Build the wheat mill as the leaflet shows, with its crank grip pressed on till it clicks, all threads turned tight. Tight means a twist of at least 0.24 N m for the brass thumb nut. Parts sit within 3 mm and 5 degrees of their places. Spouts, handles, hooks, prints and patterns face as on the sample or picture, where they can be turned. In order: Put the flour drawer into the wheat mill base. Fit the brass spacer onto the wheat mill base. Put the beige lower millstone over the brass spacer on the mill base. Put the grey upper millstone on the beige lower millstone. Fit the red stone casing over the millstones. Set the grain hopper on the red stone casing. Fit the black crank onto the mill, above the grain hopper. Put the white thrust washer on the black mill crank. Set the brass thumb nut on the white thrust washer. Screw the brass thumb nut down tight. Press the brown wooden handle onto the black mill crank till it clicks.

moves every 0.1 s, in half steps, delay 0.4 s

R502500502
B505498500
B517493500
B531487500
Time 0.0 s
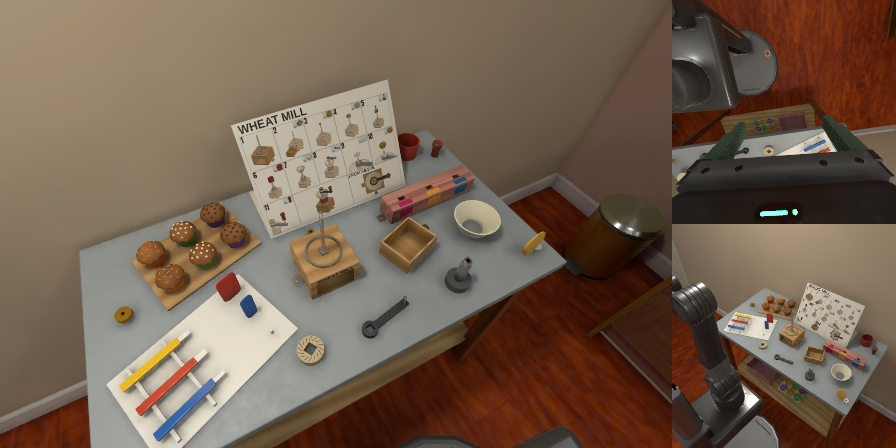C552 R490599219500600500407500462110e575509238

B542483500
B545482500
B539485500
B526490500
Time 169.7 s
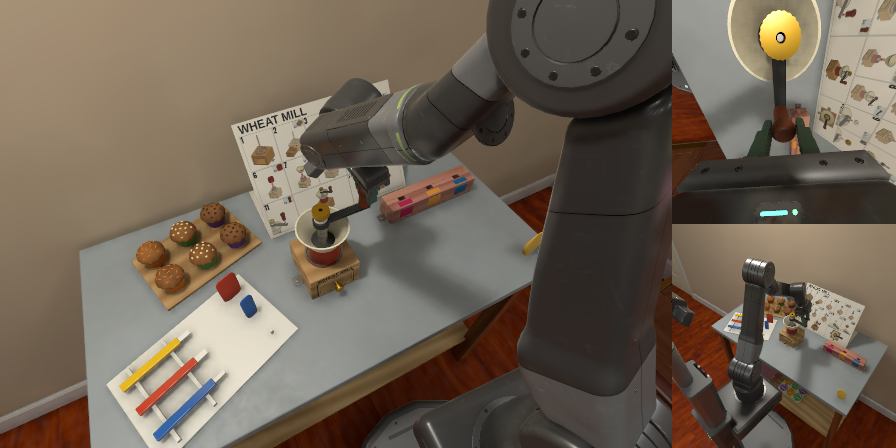C552 R513639374514597519450491586054e537522301

R502484498498500500500
R502466496
R506442490
R510424482
R514420472
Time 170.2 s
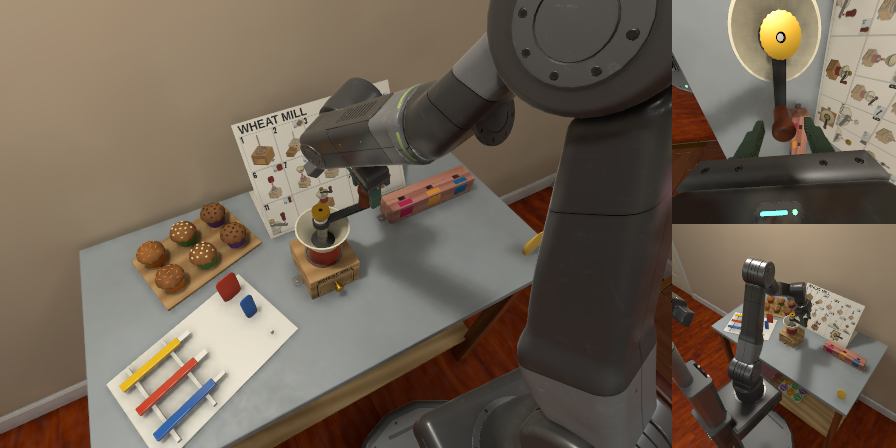C552 R513637374514597518450492586056e538522300

R518428466
R518448470
R514470478
R508484486
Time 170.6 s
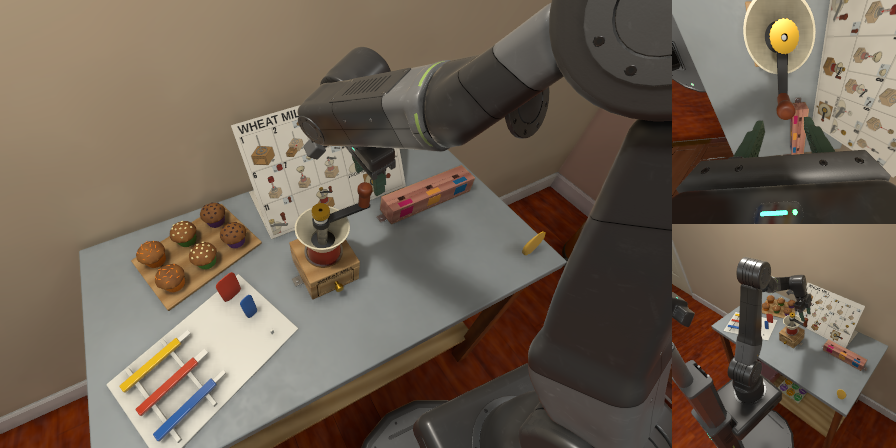C552 R515621370514597518449491586056e544517292

R504492492
R504496496
hold
hold
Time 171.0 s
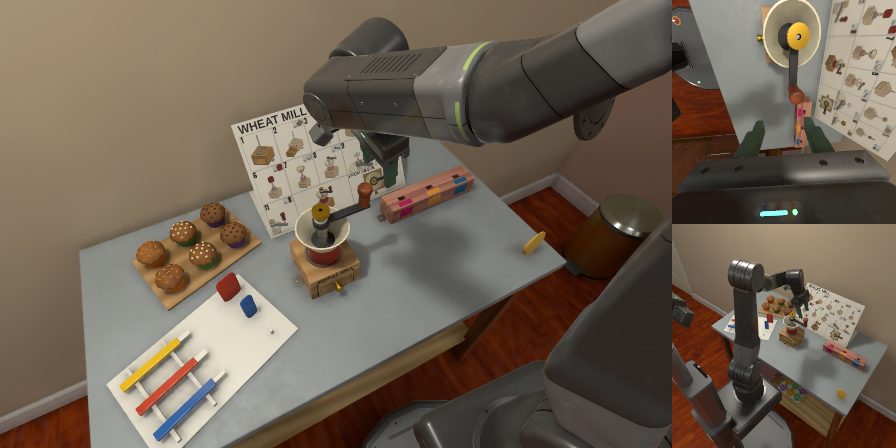C552 R518615365514597518450491586056e550514285

hold
hold
hold
R500500498
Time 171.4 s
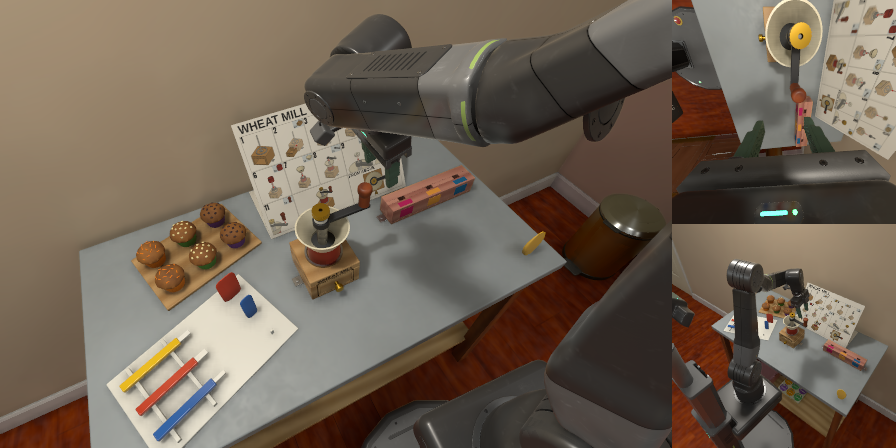C552 R518614365514597518450492586056e550513285

hold
hold
hold
hold
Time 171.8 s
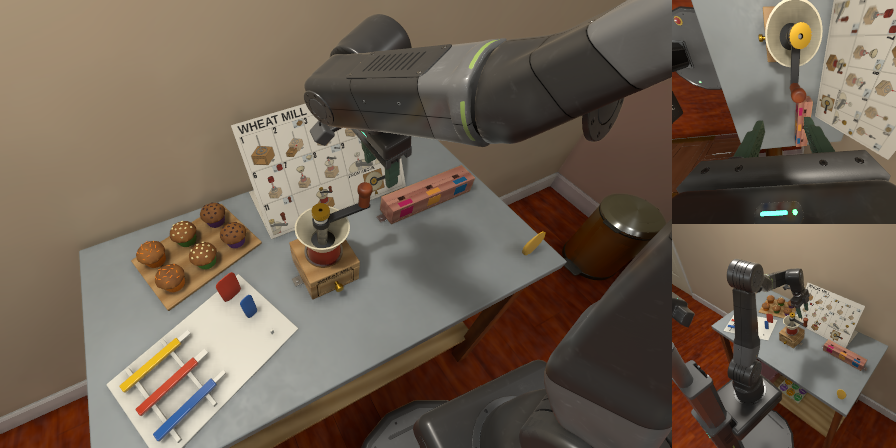C552 R518615365514597518450492586056e550513285

hold
hold
hold
hold
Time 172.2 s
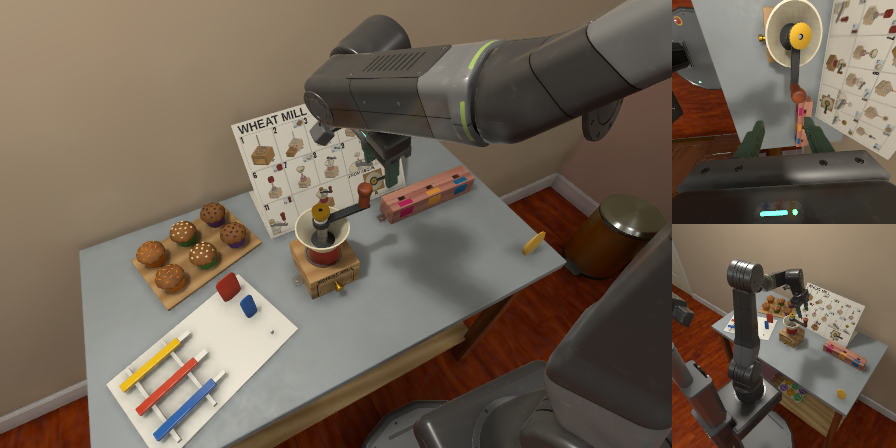C552 R518615365514597518450492586056e550513285

done
